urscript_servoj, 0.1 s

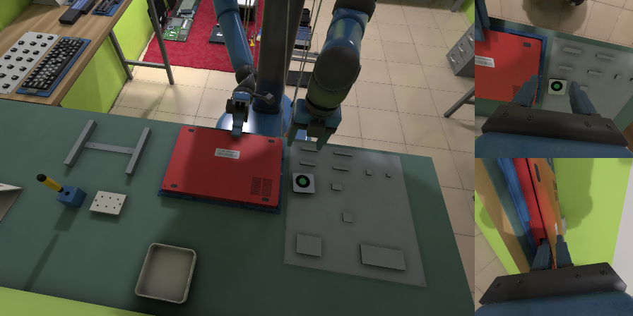R joints -27 -8 75 67 29 31, 537 -93 28, 99 0 -16, 16 0 99, 14. L joints -14 30 76 0 -106 14, 593 90 117, 0 0 -100, 0 100 0, 63. Torso joints 725. Base. Camera 978 -31 633, -51 -7 -86, -16 99 2
servoj([-0.4740, -0.1349, 1.3089, 1.1614, 0.5105, 0.5399]) # right
rq_move(218) # right
servoj([-0.2405, 0.5202, 1.3285, -0.0006, -1.8455, 0.2417]) # left
rq_move(84) # left
set_torso([0.725])
set_base([0.000, 0.000, 0.0000])

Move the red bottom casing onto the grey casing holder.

servoj([-0.4758, -0.1307, 1.2818, 1.0756, 0.5396, 0.6230]) # right
servoj([-0.2406, 0.5198, 1.3295, -0.0007, -1.8459, 0.2418]) # left
